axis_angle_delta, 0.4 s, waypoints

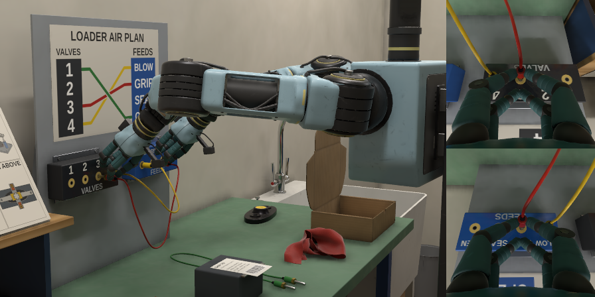R 697 -24 1170, 70 9 -71, -12 99 0, 7, tips 18 -9 130, 19 15 130, -19 5 130, -19 -6 130. L 674 200 1170, 70 8 -71, -11 99 0, 7, tips 19 12 130, 19 -12 130, -19 -7 130, -19 4 130. Base. Camera -413 1306 1444, 56 -81 -15, -82 -57 0

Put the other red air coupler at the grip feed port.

right position: 0.6 0.1 0.1; rotation: 0.01 -0.83 0.56 0.1; gripper: 0.0; thumb: 0.0 0.9 -0.4; index: 0.2 -1.5 -0.6; middle: 0.0 -1.3 -0.7; ring: 0.0 1.2 -0.6
left position: 0.6 0.1 0.0; gripper: 0.0; thumb: -0.1 -1.0 -0.4; index: 0.2 1.7 -0.8; middle: 0.0 1.6 -0.8; ring: 0.0 -1.6 -0.9
base: 0.0 0.0 0.0
